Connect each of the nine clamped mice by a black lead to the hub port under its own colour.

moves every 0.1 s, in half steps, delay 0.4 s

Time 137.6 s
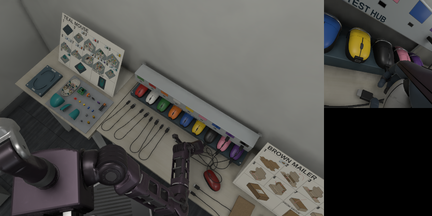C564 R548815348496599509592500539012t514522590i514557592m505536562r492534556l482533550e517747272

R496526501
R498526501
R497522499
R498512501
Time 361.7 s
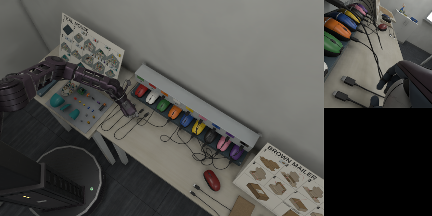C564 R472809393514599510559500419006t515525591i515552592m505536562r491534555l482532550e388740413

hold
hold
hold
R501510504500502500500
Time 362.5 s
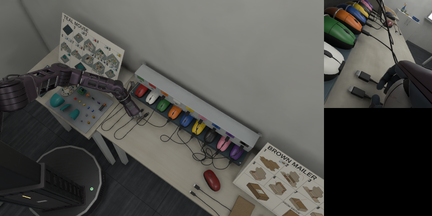C564 R475818396514598510559500419004t514527590i515552591m505536562r491534556l482533550e393745407

R500508500500488500500
R498504501500482500500
R500502500500478500500
R500500500500480500500
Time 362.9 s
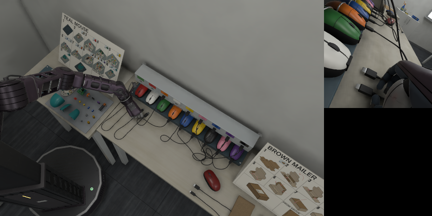C564 R476823397514599510558500419004t514527590i515552591m505536562r491534556l482533550e396747404

R500500500500484500500
hold
hold
Rt500499500
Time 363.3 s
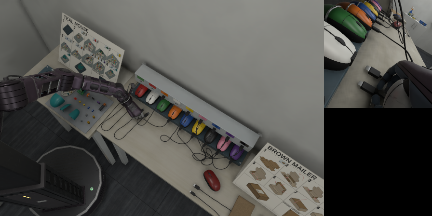C564 R476824398513599511567500426004t514527590i515552591m505536562r491534556l482533550e396748403

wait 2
Rt500505501i500496501
Rt500504501
Ri500495500
Rt500503500i501495500
Rt500503500i501495500
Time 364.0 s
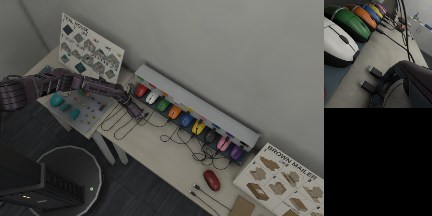C564 R477824398512599512571500429004t514527590i515552591m505536562r491534556l482533550e395748403

Ri501495500
Rt500503500i501495499
Rt500504500i501495499
Ri501495498
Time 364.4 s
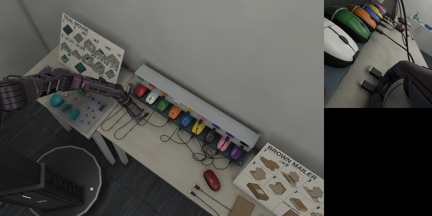C564 R477824398512599512571500429000t515531591i515547592m505536562r491534556l482533550e395748403

Rt500502499i500497498
Rt500505497i500494496m500500498r500500497l500500498
Rm500500497l501500498
R497500499506498494500
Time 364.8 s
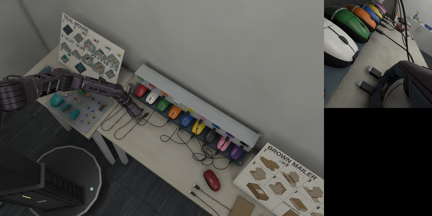C564 R477824398512599512571500429000t515533591i516544593m505536562r491534556l482533550e395748403

R497500499516498484500m500500497r500500498l501500498e484502502
R497502499524500477500m500500497r500500498
R497502499525500474500r500500498l500500498
R497500497520500478500m500500497r500500498l500500498
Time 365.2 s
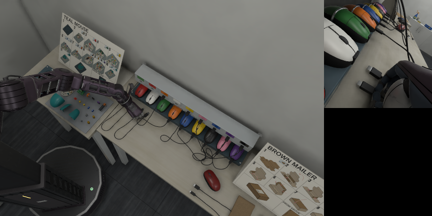C564 R477824398512599512571500429000t515533591i516543592m506536561r491534554l482533549e395748403

R497500497512500487500r500500498
Rm500500498l500501498
Rt500504498i501496497m500501499r500501499
Ri501495497
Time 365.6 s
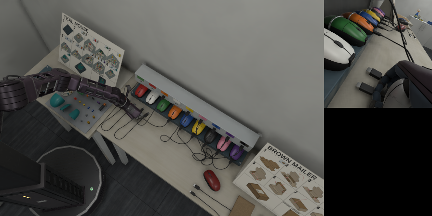C564 R477824398523594524571500430000t515533591i516543592m506537557r492534551l482533547e391749403

R500498500i501496498m500500501
R501486497r500501501l500500501
R504474494m500500502r500500501
R512460487t500504498
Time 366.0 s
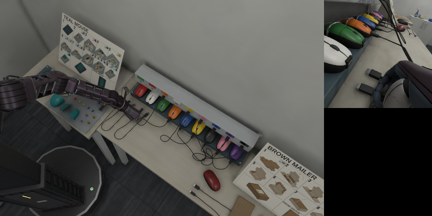C564 R477824398529591529571500430000t515533591i516543592m506537555r492534550l482534545e388751402

R522454478
R536462468503494501500
R547476460508486504500
R554488456510482503500
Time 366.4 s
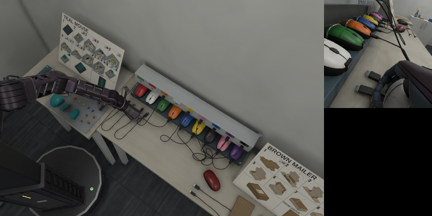C564 R477822398529591529571500430000t515533591i516544592m506537556r492535550l482534545e388751402

R555494457510482503500
R547498471507486502500
R537502485505492502500
R530502496503496501500l501500501
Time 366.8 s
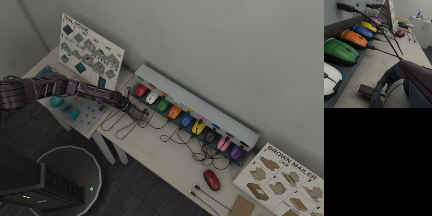C564 R483815393527591531573502432000t515533591i516544592m506537557r492535550l482534545e390753398

R524502502
R516502503
hold
hold
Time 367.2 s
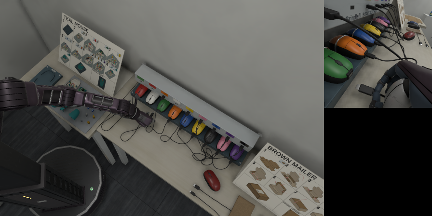C564 R493815387522590538579507440000t515533591i516544592m506537557r492535550l482534545e398758388

hold
R501496504507508513500
R506496506513516525500
R509496507512516523500
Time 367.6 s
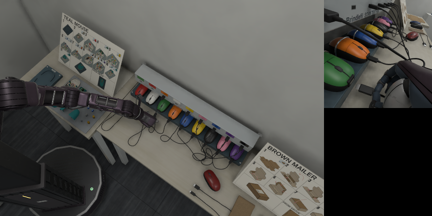C564 R496815387521590539580507440000t515533591i516544592m506537557r492535550l482534546e403757387

R504498505
R501498504
R501496504
R502498506
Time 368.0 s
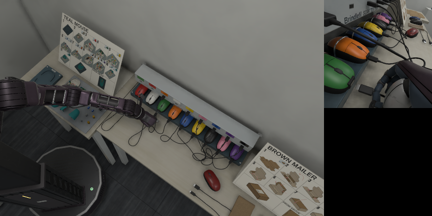C564 R497815388517590541576515437000t515533591i516544592m506537557r492535550l482534546e406755388

R503500508
hold
hold
hold
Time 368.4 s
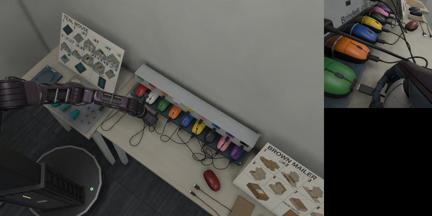C564 R498815389514589543573520435000t515533591i516544592m506537557r492535550l482534546e409753390

hold
R497496497i501495497
R495494493t501505498m500500499l500500499
R495492493i501494496r500501499
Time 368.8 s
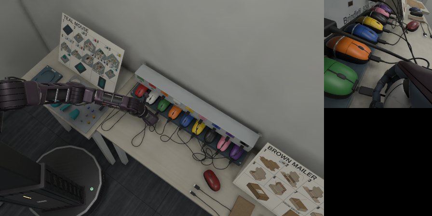C564 R498815390514589543573520435000t515533591i516544592m506537557r492535550l482534546e409753390

R499492496t500504498i500495497
R500492500i500496497
R501496504m500500501
R502498506r500499501l500500501
R502498506i500496498
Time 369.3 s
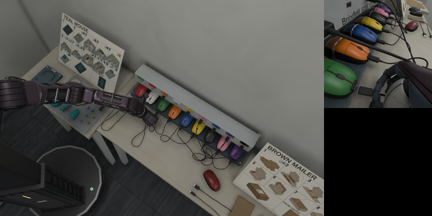C564 R498814389514589543573520435000t515533591i517543592m506537556r492535550l482534545e409753390

R501498504
hold
hold
hold
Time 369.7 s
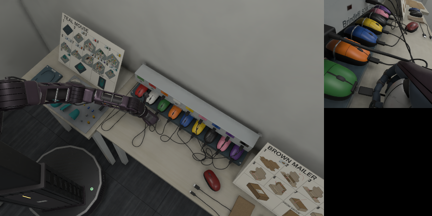C564 R498814389514589543573520435000t515533591i517544592m506537557r492535550l482534545e409752390

R495502498
R491504493t501504498i501495497
R488506489m500500499r500501499l500500499
R487504488t501503499i500496498
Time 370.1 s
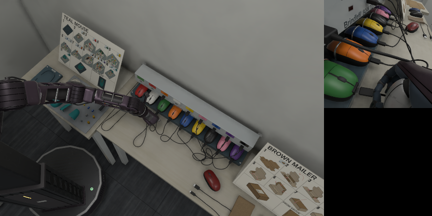C564 R499814390514589543573520435000t514533591i516544592m506537557r492534551l482534546e409752390

Rm500499500
R494502496r500500501l501500500
R497500499
Rt501503498
